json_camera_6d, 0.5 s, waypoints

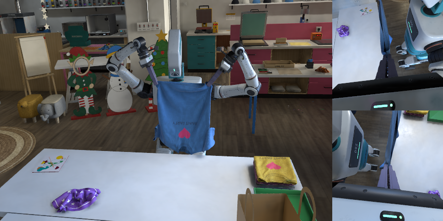R -62 -170 1884, 37 89 26, -21 35 -91, 3. L 253 -156 1816, -57 71 41, 21 -36 91, 3. Base. Camera 1725, -4 -93 -35
{"right": {"position": [-0.062, -0.170, 1.884], "rotation": [0.904, -0.284, -0.319, -0.211, 0.353, -0.912], "gripper": 0.003}, "left": {"position": [0.253, -0.156, 1.816], "rotation": [-0.795, -0.604, -0.054, 0.210, -0.357, 0.910], "gripper": 0.003}, "base": [0.000, 0.000, 0.000]}

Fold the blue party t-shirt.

{"right": {"position": [-0.063, -0.171, 1.885], "rotation": [0.904, -0.284, -0.319, -0.210, 0.353, -0.911], "gripper": 0.006}, "left": {"position": [0.253, -0.157, 1.817], "rotation": [-0.795, -0.605, -0.053, 0.212, -0.357, 0.910], "gripper": 0.004}, "base": [0.035, 0.001, 0.056]}
